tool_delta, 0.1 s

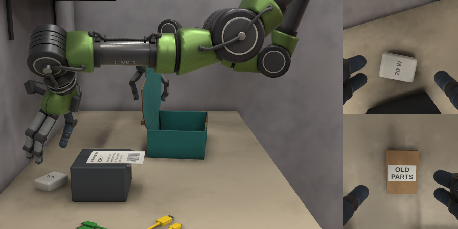R -75 269 1421, 0 99 14, 100 0 2, 76, tips 0 -47 146, 12 46 146, -12 46 147. L -259 275 854, -28 95 11, 37 0 93, 79, tips 0 48 146, 12 -48 147, -12 -47 147. Base. Camera 363, 0 23 97, 100 0 0

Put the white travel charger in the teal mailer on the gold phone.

R497500522500500500501t500500500i500500501m500500500 L494500520500500500501t500501500i500499500m500500500 B500500500
